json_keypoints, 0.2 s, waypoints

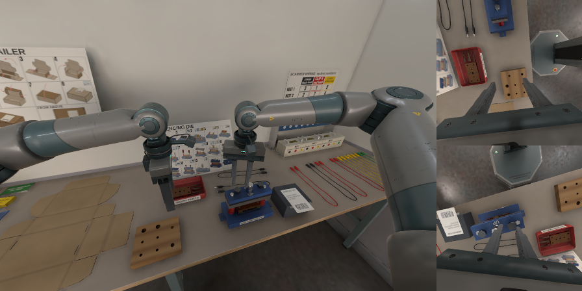R 514 -197 985, 0 0 -100, 36 93 0, 36. L 497 51 998, 0 0 -100, -100 -5 0, 76. Base. Camera 144 -22 1377, 84 -20 -50, -24 -97 0
{"right": {"points": [513.6, -196.7, 1104.8, 503.7, -222.8, 984.7, 524.0, -170.7, 984.8]}, "left": {"points": [497.6, 51.4, 1118.2, 449.2, 48.7, 998.3, 545.6, 53.8, 998.1]}, "base": [0.0, 0.0, 0.000]}

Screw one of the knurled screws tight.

{"right": {"points": [513.3, -190.9, 1094.8, 520.6, -217.7, 974.8, 506.3, -163.7, 974.8]}, "left": {"points": [497.8, 51.2, 1118.3, 449.4, 48.5, 998.4, 545.8, 53.6, 998.3]}, "base": [0.2, -0.2, 0.000]}
